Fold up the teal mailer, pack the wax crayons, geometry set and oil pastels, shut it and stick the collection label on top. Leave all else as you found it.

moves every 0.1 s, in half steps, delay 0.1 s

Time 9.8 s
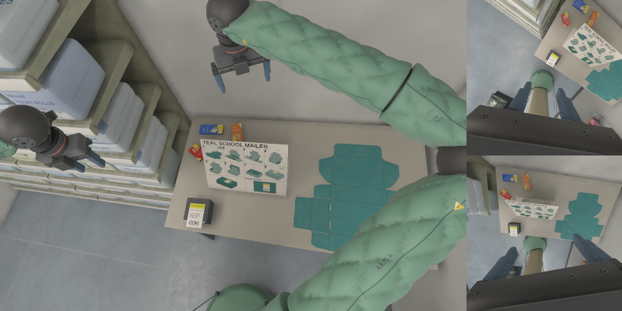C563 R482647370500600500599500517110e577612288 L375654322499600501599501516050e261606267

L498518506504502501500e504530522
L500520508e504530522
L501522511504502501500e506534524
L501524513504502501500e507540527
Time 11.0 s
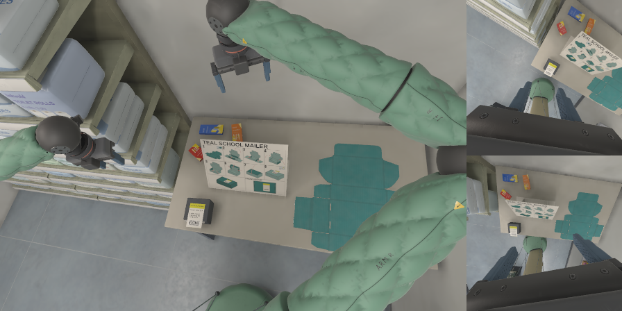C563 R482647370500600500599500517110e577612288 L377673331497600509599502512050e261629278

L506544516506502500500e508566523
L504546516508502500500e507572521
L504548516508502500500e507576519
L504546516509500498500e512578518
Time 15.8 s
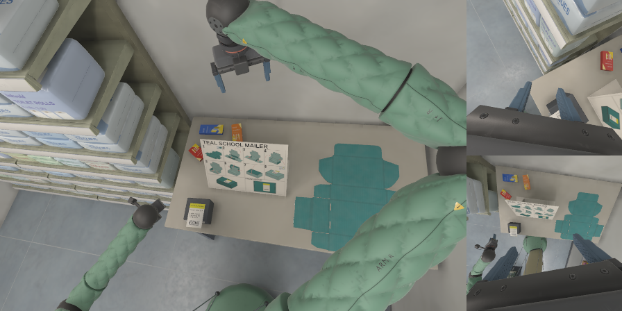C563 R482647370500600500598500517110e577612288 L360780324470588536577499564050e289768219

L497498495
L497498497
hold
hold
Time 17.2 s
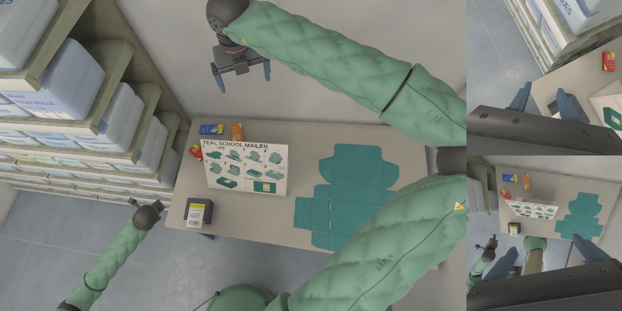C563 R482647370500600500599500517110e577612288 L359781323470588536577500564050e289768219

R478502498501506504500
R471504498500508508500
R463508498499512510500
R457510499499516510500
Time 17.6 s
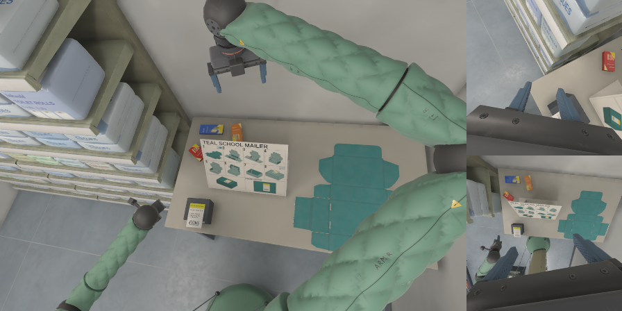C563 R478648370497600500599503513110e576612289 L359781323470588536577500564050e289768219

R448512500499520512500
R440514498498522516500
R433514496495524517500e478502527
R426516496495526519500e476502529
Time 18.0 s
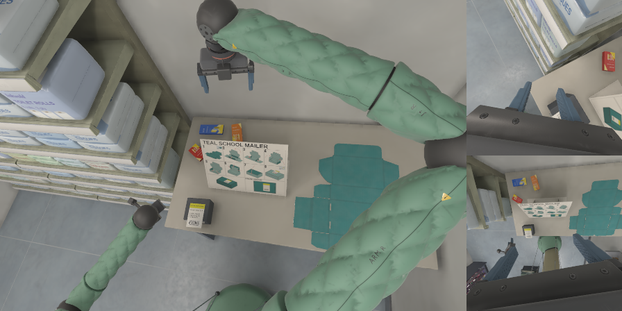C563 R468651370487599500599512499110e574613293 L359781323470588536577500564050e289768219

R421516495492530523500e475506531
R415516493489534524500e472512534
R409514492487536525500e470510535
R403516490482538526500
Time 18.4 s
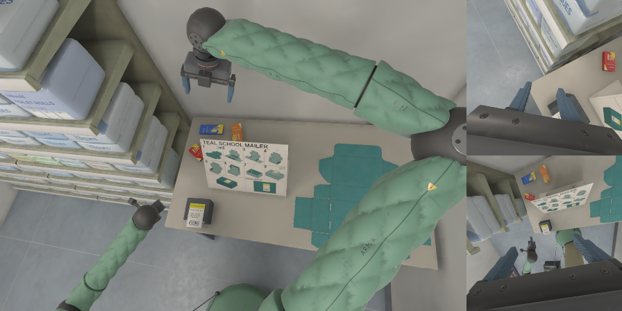C563 R452655370473596498594526477110e569613297 L359781323470588536577500564050e289768219

R400514487480540528500
R396514486476542529500
R393510483471544529500
R395508482467544530500
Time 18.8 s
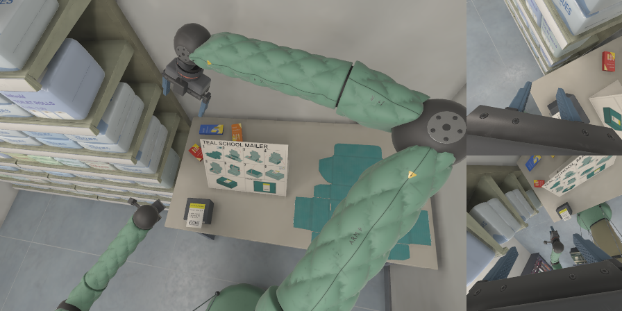C563 R431659368454589495576537447110e564616304 L359781323470588536577500564050e289768219

R394508479461546531500
R396504480457548530500
R392502479452548530500
R396498480448546529500
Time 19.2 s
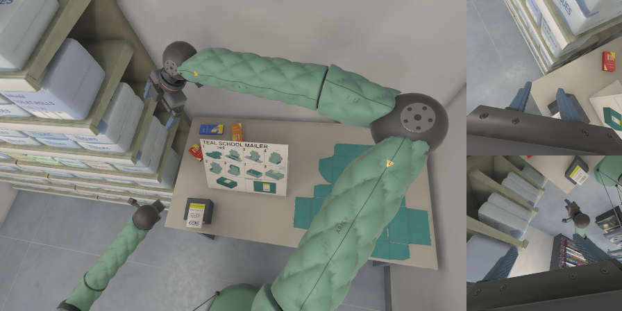C563 R410661365434575491546530416110e558620310 L359781323470588536577500564050e289768219

R400496481445546528500
R403496482441546527500
R407494483436544528500e458546540
R411494484432542527500e458552540
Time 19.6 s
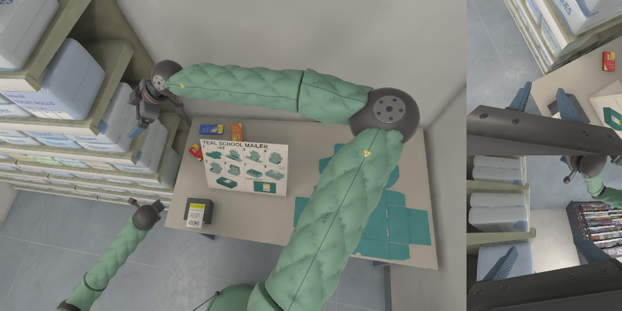C563 R389661362418556490511498401110e550623317 L359781323470588536577500564050e289768219

R416494487431540527500e458552538
R422492489431540527500e457550536
R428496491429538524500e458550534
R434496492427534524500e458552532
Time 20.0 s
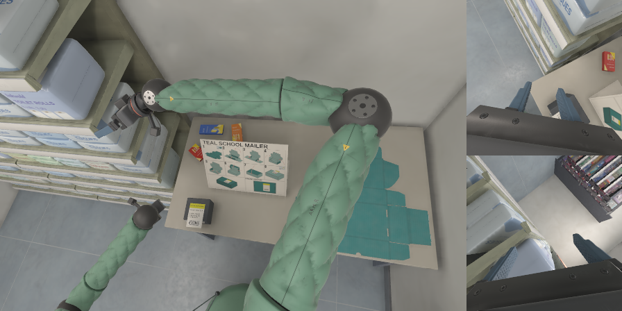C563 R371660360407535493487449415110e542631324 L359781323470588536577500564050e289768219

R439496496429532524500e459554530
R445500497429530524500
R449502498427530524500
R456506500429528524500
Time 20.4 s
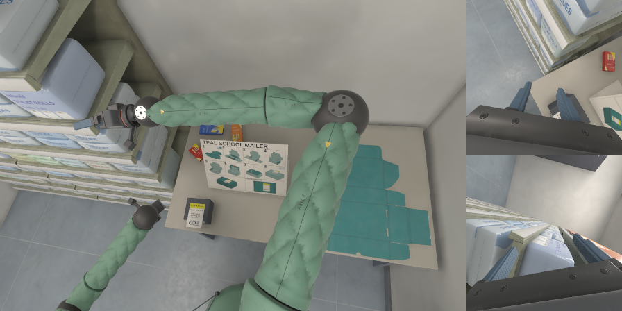C563 R358660359402517502483411457110e534638329 L359781323470588536577500564050e289769219

R462508502434524523500
R466510503436522522500e461558520
R470512504438522520500e464544517
R472512503442520522500e467546516
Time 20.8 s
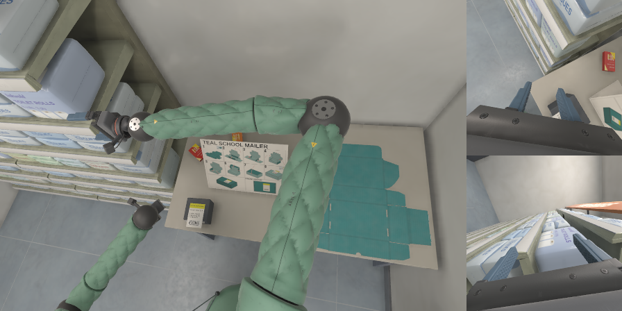C563 R350662360401507513494400502110e528647333 L359781323470588536577500564050e289769219

R477514502445518520500e467550514
R481512501449518519500e470546512
R485518500454516516500e470540511
R487514501458514516500e477538508
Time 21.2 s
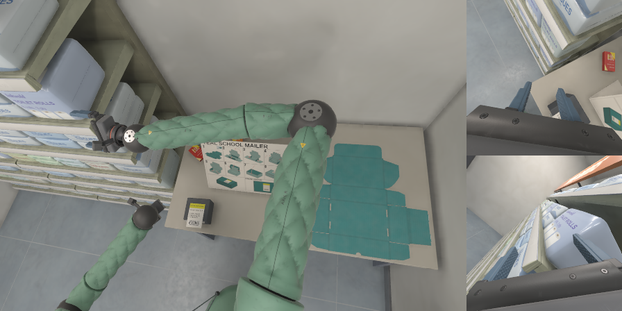C563 R344666361404500528513413547110e522653336 L359781323470588536577500564050e289769219

R489514501463512515500e475534508
R491512502467512514500e478534506
R494512500472510511500e480532505
R496508499476508510500e484522504
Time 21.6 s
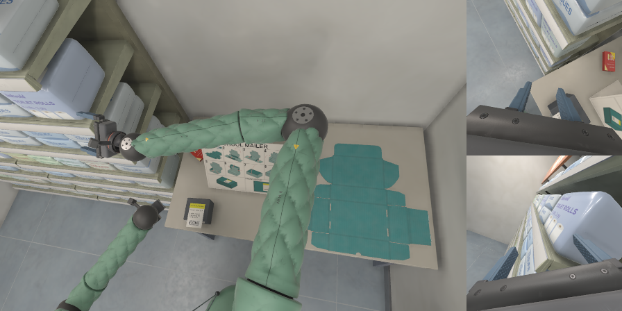C563 R341670362407499536527432568110e518659337 L359781323470588536577500564050e289768219

R496510499481508507500
R497504497486506506500
R499502498489504503500
hold
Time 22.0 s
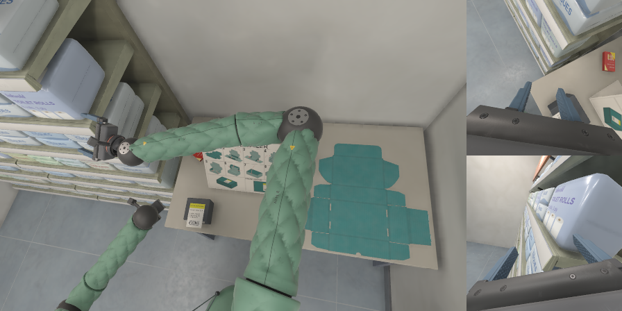C563 R340672363409500541534443575110e516662337 L359781323470588536577500564050e289768219

R502496499499500502500
hold
R503498497500500500500
R501496496
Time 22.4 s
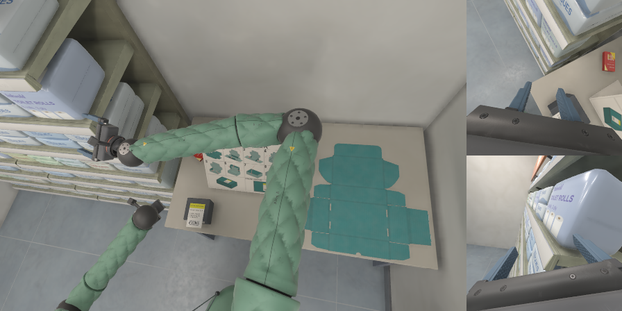C563 R340673363409500542536447577110e515663337 L359781323470588536577500564050e289769219

R515498490500500500460
R557500472500502500460e552506483
R597510458496508501460e581512470
R612536460486520505460e584536465
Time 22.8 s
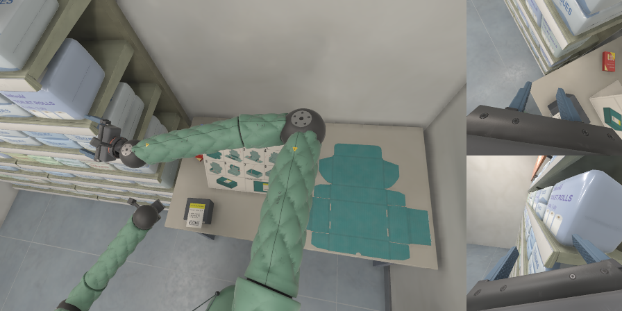C563 R344673361410500543536447577095e520663336 L359781323470588536577500564050e289769219

R605566471479534507460e560564469
R594590484473546507460e536582475
R581600493469550508465e514588479
R578608494466554509500e510594480
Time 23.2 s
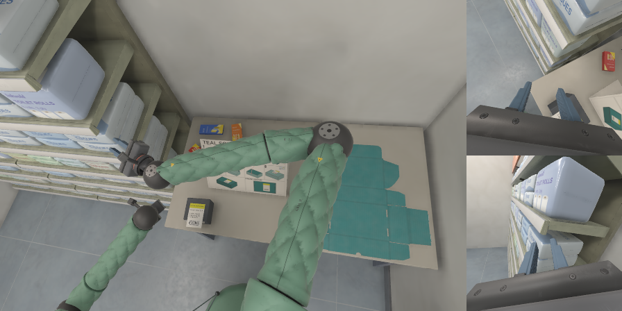C563 R366685355421504561554459573016e534672329 L359780323470588536577500564050e289769219

R579608491466554509500e504594478
R582608489467554508500e498586479
R587610486467556508500e496586476
R587608484466556509500e495584474
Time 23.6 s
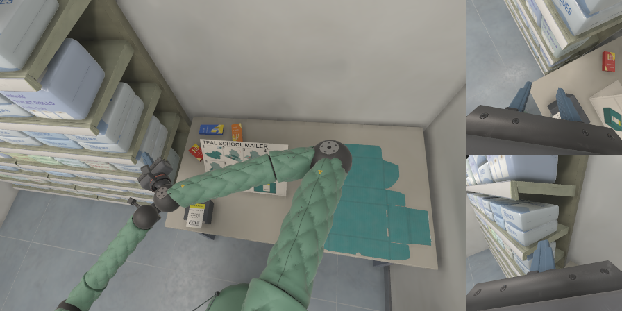C563 R383708354448518584581479555000e536691325 L359781323470588536577500564050e289768219

R587608484466554509500e496580470
R585608484467554508500e498576468
R583610483467554508500e499574466
R586612480466556509500e500572463
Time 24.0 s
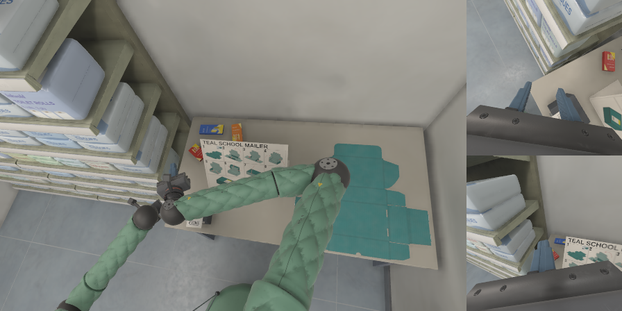C563 R402731351480537591597494524000e536707318 L359781323470588536577500564050e289768219

R584608480467554508500e505566460
R583608477467554508500e508564455
R584610475467554508500e511564451
R584608475467554508500e514562448
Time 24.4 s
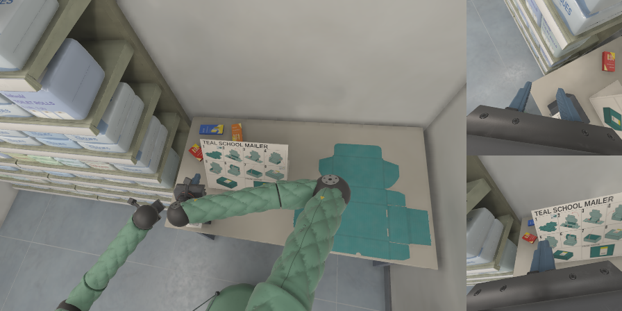C563 R419754348511558581599501485000e538721309 L359781323470588536577500564050e289768219

R573594476471548507500e513552454
R540550484484528504500e505528474
R512516493e498510493
Re495500503
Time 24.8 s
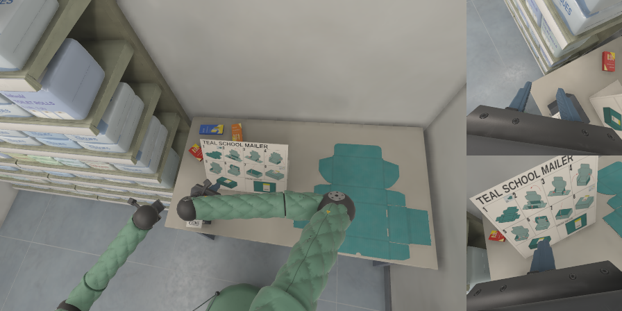C563 R434773343531573561589500455000e542731300 L359781323470588536577500564050e289768219

R499498498498500499500
hold
R499496498500500500500
hold
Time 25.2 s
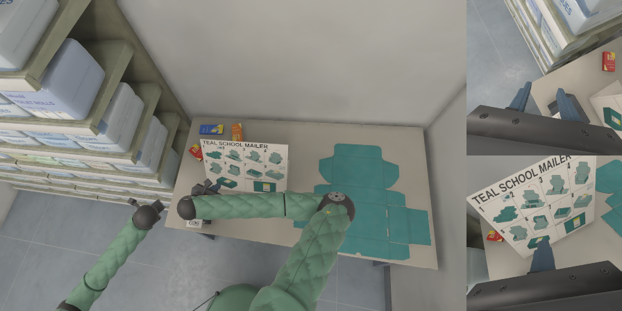C563 R434773343531573561589500454000e542731300 L359781323470588536577500564050e289768219

hold
R499496496
R499494496
hold
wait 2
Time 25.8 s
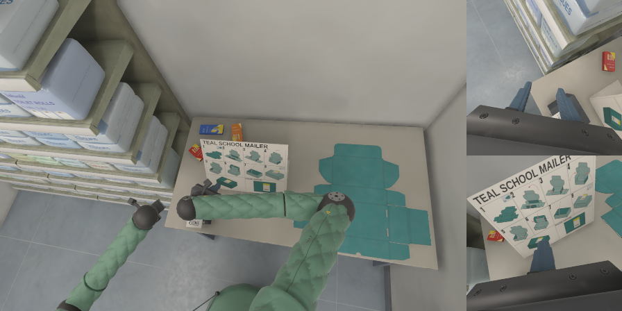C563 R434773343531573561589500454000e541731300 L359781323470588536577500564050e289768219

R499498498e496514493
Re493538473
Re491556458
Re488558453
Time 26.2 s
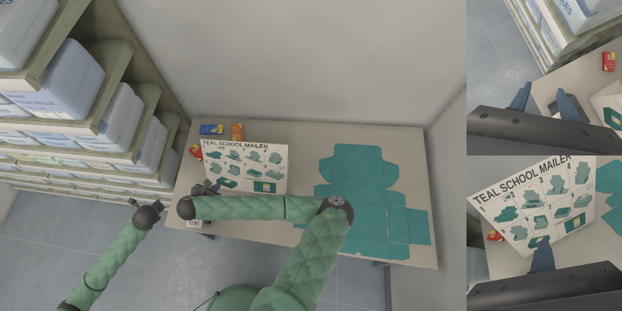C563 R433773343531573560589500454000e541735297 L359781323470588536577500564050e289769219

Re485558450
Re482556452
Re478558451
Re477558448
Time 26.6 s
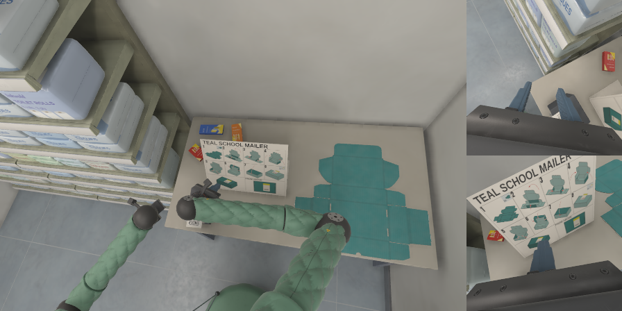C563 R433773343531573560589500454000e539747287 L359781323470588536577500564050e289768219

Re473556447
Re471554446
Re469552448
Re465552447
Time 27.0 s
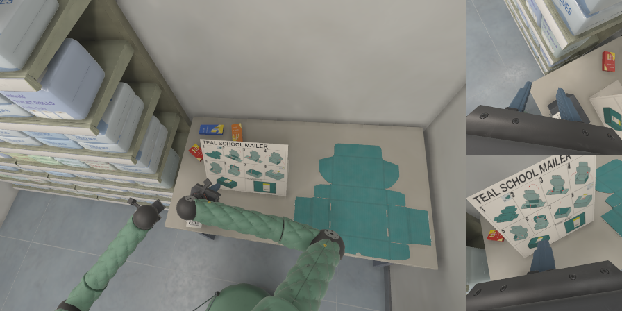C563 R433773343531574560589500454000e534759275 L359781323470588536577500564050e289768219

Re461550446
Re457548445
Re454546442
Re450546441
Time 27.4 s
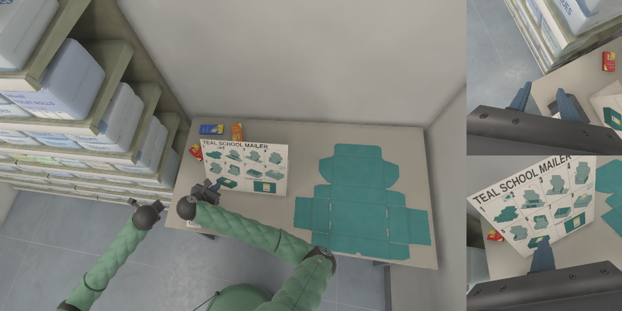C563 R433773343531573560589500454000e527769263 L359781323470588536577500564050e289769219

Re447542442
Re443542443
Re452532454
hold
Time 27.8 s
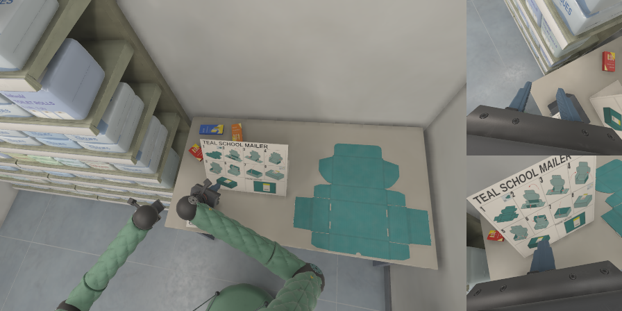C563 R433773343531573560589500454000e516779249 L359781323470588536577500564050e290768219

hold
hold
R502498499
hold
